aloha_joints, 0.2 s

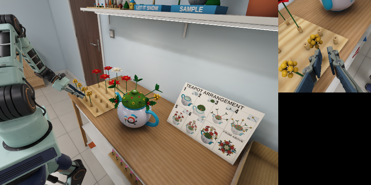R joints -81 54 -5 97 -46 66 146, 315 361 123, 61 -49 -62, -60 -80 4, 17. Torso joints 386. Base. Camera 136 -513 666, 54 65 -53, 78 -62 4
[-1.418, 0.946, -0.094, 1.689, -0.799, 1.149, 2.556, 0.12, 0.386, 0.000, 0.000, 0.000]

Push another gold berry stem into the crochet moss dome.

[-1.457, 1.042, -0.142, 1.649, -0.858, 1.139, 2.632, 0.12, 0.386, 0.000, 0.000, 0.000]
